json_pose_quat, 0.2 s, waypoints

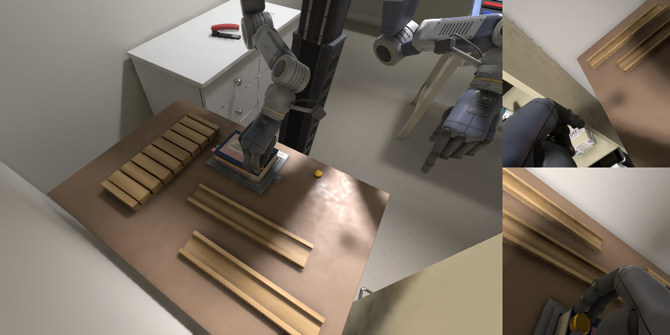R 419 152 69, 4 0 -100, 100 -1 4, 17, tips 16 31 124, 24 63 125, 5 62 125, -10 42 56, -22 42 51. L 230 470 190, 0 0 -100, -99 -11 0, 63, tips 15 7 124, 15 -99 126, 6 -44 74, -10 -40 66, -21 -39 59. Base. Camera 742 383 571, -48 -38 -79, -63 77 1
{"right": {"position": [0.419, 0.152, 0.069], "rotation": [0.011, 0.711, 0.702, 0.014], "gripper": 0.017, "thumb": [0.016, 0.031, 0.124], "index": [0.024, 0.063, 0.125], "middle": [0.005, 0.062, 0.125], "ring": [-0.010, 0.042, 0.056], "little": [-0.022, 0.042, 0.051]}, "left": {"position": [0.230, 0.470, 0.190], "rotation": [0.002, 0.743, -0.669, 0.001], "gripper": 0.063, "thumb": [0.015, 0.007, 0.124], "index": [0.015, -0.099, 0.126], "middle": [0.006, -0.044, 0.074], "ring": [-0.010, -0.040, 0.066], "little": [-0.021, -0.039, 0.059]}, "base": [0.000, 0.000, 0.000]}

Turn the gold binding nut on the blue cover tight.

{"right": {"position": [0.420, 0.152, 0.071], "rotation": [0.019, 0.858, 0.513, 0.009], "gripper": 0.002, "thumb": [0.017, 0.040, 0.122], "index": [0.023, 0.058, 0.124], "middle": [0.006, 0.058, 0.123], "ring": [-0.010, 0.043, 0.056], "little": [-0.021, 0.040, 0.052]}, "left": {"rotation": [0.003, 0.744, -0.668, 0.000], "gripper": 0.062, "thumb": [0.014, 0.006, 0.124], "ring": [-0.010, -0.041, 0.064], "little": [-0.021, -0.039, 0.058]}, "base": [0.001, -0.001, 0.000]}
